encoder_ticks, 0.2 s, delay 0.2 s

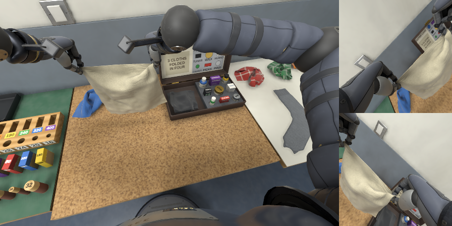R joints 92 30 -80 116 50 -83 72, 537 -20 320, 20 5 -98, 95 24 21, 0, tips 14 41 123, 17 52 124, 7 45 63, -10 43 56, -22 42 51. L joints 78 63 -63 122 62 -70 43, 541 216 323, 20 -6 -98, -94 27 -21, 0, tips 16 -40 125, 16 -53 126, 6 -45 63, -10 -43 56, -22 -42 51. Torso joints 745. Base. Head -8 55. Camera 122 -10 626, 57 -8 -82, -14 -99 0
3096,2391,1133,3370,2616,1105,2865,0,14,41,123,17,52,124,7,45,63,-10,43,56,-22,42,51,2940,2765,1330,3432,2750,1254,2539,0,16,-40,125,16,-53,126,6,-45,63,-10,-43,56,-22,-42,51,745,0,0,2048,1957,2672

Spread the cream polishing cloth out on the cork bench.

3081,2382,1124,3330,2604,1125,2848,0,19,69,109,22,25,108,6,45,63,-10,43,56,-21,41,51,2937,2743,1323,3394,2738,1255,2526,0,19,-75,107,23,-19,106,6,-44,63,-11,-43,55,-22,-42,51,745,0,0,2048,1955,2672
